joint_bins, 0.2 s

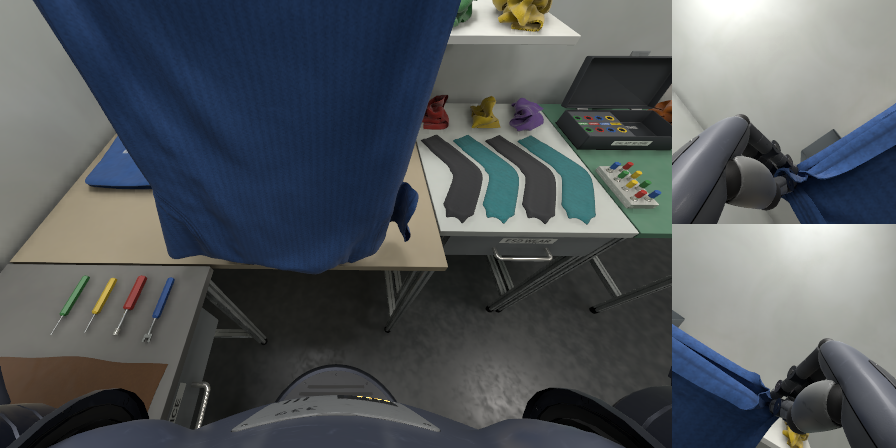R joints 119 39 -59 115 54 -97 61, 498 -132 630, 69 2 -72, 72 3 69, 0, tips 15 39 124, 21 50 125, 3 45 125, -13 47 121, -28 49 110. L joints 95 55 -26 111 58 -92 32, 507 311 630, 69 -5 -72, -72 5 -69, 0, tips 15 -41 124, 21 -51 126, 2 -48 126, -12 -47 122, -28 -88 109. Torso joints 696. Base. Head 0 54. Camera 123 0 597, 58 0 -81, 0 -100 0

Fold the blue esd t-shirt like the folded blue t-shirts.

117 129 123 126 120 137 128 0 128 128 128 128 128 128 128 128 128 128 128 128 128 128 128 117 127 125 125 122 138 126 0 128 128 128 128 128 128 128 128 128 128 128 128 128 128 128 128 128 128 128 128 128
